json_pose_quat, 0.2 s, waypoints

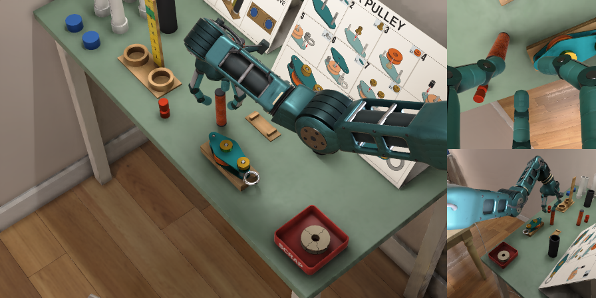R 660 26 133, 0 0 -100, -50 87 0, 41, tips 0 -29 152, 25 14 153, -25 15 152. Base. Camera -105 724 1316, 45 -41 -80, -70 -71 -3
{"arm": {"position": [0.660, 0.026, 0.133], "rotation": [0.003, 0.260, -0.966, 0.000], "gripper": 0.041, "thumb": [0.000, -0.029, 0.152], "index": [0.025, 0.014, 0.153], "middle": [-0.025, 0.015, 0.152]}, "base": [0.000, 0.000, 0.000]}

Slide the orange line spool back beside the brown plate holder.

{"arm": {"position": [0.678, 0.012, 0.138], "rotation": [-0.002, 0.335, -0.942, 0.002], "gripper": 0.042, "index": [0.025, 0.014, 0.152]}}
